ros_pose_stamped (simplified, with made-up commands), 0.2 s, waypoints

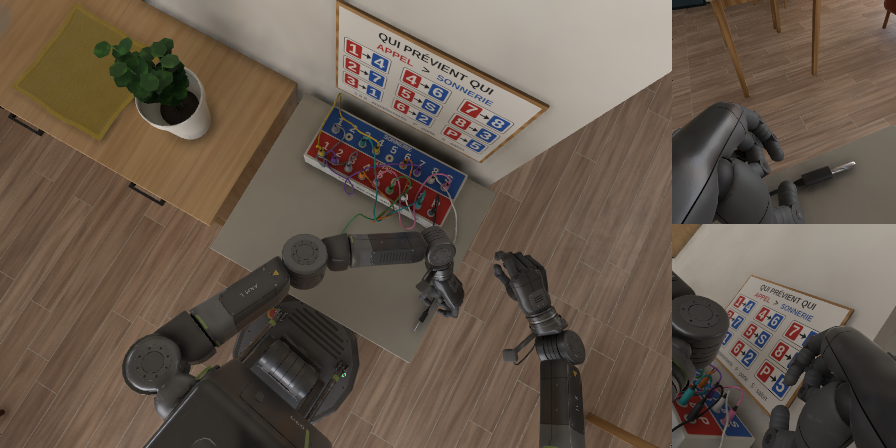R 611 -173 197, 33 73 -60, 25 55 80, 10, tips 17 29 106, 18 65 108, 6 43 74, -10 41 66, -21 39 60. L 451 -169 31, -50 -5 -86, -11 99 0, 10, tips 17 -29 106, 17 -65 108, 6 -44 75, -10 -40 66, -21 -39 60. Base. Camera 339 71 1050, 12 10 -99, 64 -77 0
right_pose: {position: {x: 0.6113, y: -0.1734, z: 0.1967}, orientation: {x: 0.190, y: 0.875, z: 0.436, w: 0.097}}
right_gripper: {position: 0.0104}
right_thumb: {thumb_x: 0.0173, thumb_y: 0.0286, thumb_z: 0.1061}
right_index: {index_x: 0.0177, index_y: 0.0649, index_z: 0.1079}
right_middle: {middle_x: 0.0058, middle_y: 0.0431, middle_z: 0.0741}
right_ring: {ring_x: -0.0100, ring_y: 0.0407, ring_z: 0.0656}
right_little: {little_x: -0.0210, little_y: 0.0393, little_z: 0.0596}
left_pose: {position: {x: 0.4515, y: -0.1693, z: 0.0312}, orientation: {x: 0.052, y: -0.964, z: 0.013, w: 0.260}}
left_gripper: {position: 0.0104}
left_thumb: {thumb_x: 0.0170, thumb_y: -0.0290, thumb_z: 0.1061}
left_index: {index_x: 0.0174, index_y: -0.0653, index_z: 0.1078}
left_middle: {middle_x: 0.0062, middle_y: -0.0436, middle_z: 0.0746}
left_ring: {ring_x: -0.0096, ring_y: -0.0399, ring_z: 0.0663}
left_little: {little_x: -0.0209, little_y: -0.0387, little_z: 0.0600}
base: {forward: 0.0000, left: 0.0000, turn_left: 0.000}

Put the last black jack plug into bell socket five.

right_pose: {position: {x: 0.6116, y: -0.1728, z: 0.1966}, orientation: {x: 0.190, y: 0.875, z: 0.435, w: 0.097}}
right_gripper: {position: 0.0108}
right_thumb: {thumb_x: 0.0173, thumb_y: 0.0286, thumb_z: 0.1060}
right_index: {index_x: 0.0169, index_y: 0.0648, index_z: 0.1078}
right_middle: {middle_x: 0.0057, middle_y: 0.0432, middle_z: 0.0743}
right_ring: {ring_x: -0.0100, ring_y: 0.0410, ring_z: 0.0653}
right_little: {little_x: -0.0215, little_y: 0.0394, little_z: 0.0582}
left_pose: {position: {x: 0.4238, y: -0.1707, z: 0.0083}, orientation: {x: 0.054, y: -0.967, z: 0.012, w: 0.250}}
left_gripper: {position: 0.0115}
left_thumb: {thumb_x: 0.0170, thumb_y: -0.0282, thumb_z: 0.1065}
left_index: {index_x: 0.0173, index_y: -0.0651, index_z: 0.1078}
left_ring: {ring_x: -0.0097, ring_y: -0.0399, ring_z: 0.0662}
left_little: {little_x: -0.0207, little_y: -0.0386, little_z: 0.0600}
base: {forward: -0.0007, left: 0.0005, turn_left: 0.000}
